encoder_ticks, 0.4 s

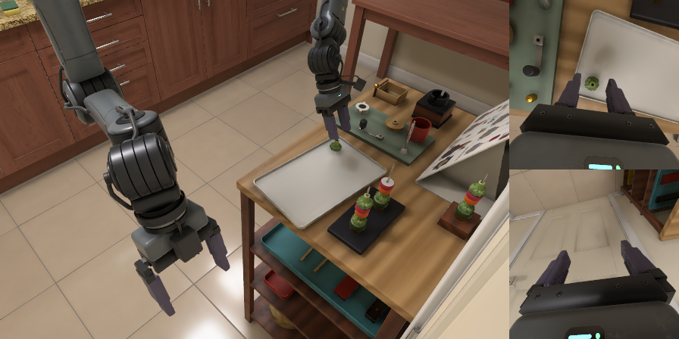R joints -4 -3 8 115 16 -91 -25, 456 -309 233, 34 0 -94, 0 100 0, 94. L joints 2 66 -70 112 6 -44 -101, 282 320 74, 42 1 -91, 2 -100 0, 47. Torso joints 770. Base. Camera 725 -443 760, -51 49 -71, 69 72 0
2004,2010,2144,3358,2232,1007,1761,94,2074,2802,1253,3322,2116,1546,896,47,770,0,0,2048

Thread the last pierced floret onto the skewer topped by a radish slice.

2004,2010,2144,3358,2232,1007,1761,94,2072,2756,1242,3249,2137,1578,875,47,770,0,0,2048
